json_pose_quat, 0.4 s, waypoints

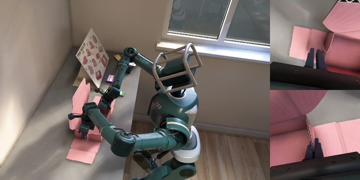R 490 -111 868, 54 -4 -84, -8 -100 -1, 3. L 500 168 953, 20 -1 -98, -8 -100 0, 8. Base. Camera 245 1042 2031, 1 -77 -64, -99 -8 9
{"right": {"position": [0.490, -0.111, 0.868], "rotation": [0.008, 0.959, -0.042, 0.281], "gripper": 0.003}, "left": {"position": [0.500, 0.168, 0.953], "rotation": [0.003, 0.994, -0.040, 0.101], "gripper": 0.008}, "base": [0.000, 0.000, 0.000]}

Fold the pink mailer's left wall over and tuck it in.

{"right": {"position": [0.489, -0.114, 0.857], "rotation": [0.011, 0.958, -0.045, 0.281], "gripper": 0.000}, "left": {"position": [0.512, 0.249, 0.923], "rotation": [-0.001, 0.999, -0.041, 0.026], "gripper": 0.000}}
